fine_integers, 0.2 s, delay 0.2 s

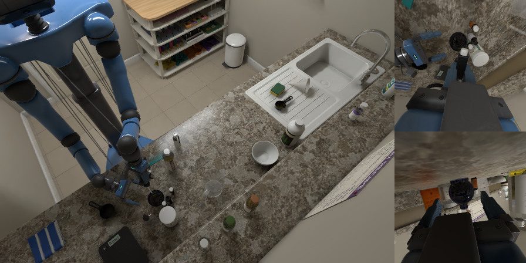R 639 -54 56, 73 59 -34, -63 78 0, 94. L 660 7 243, 30 -10 -95, 87 44 23, 20. Base. Camera 1103 31 1215, -43 28 -86, 61 79 -4
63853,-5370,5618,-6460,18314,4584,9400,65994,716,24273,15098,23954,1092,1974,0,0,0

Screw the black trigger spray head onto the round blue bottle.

66323,-3186,5187,-6526,18343,4503,9400,65994,719,24285,15097,23953,1093,1432,2,4,1
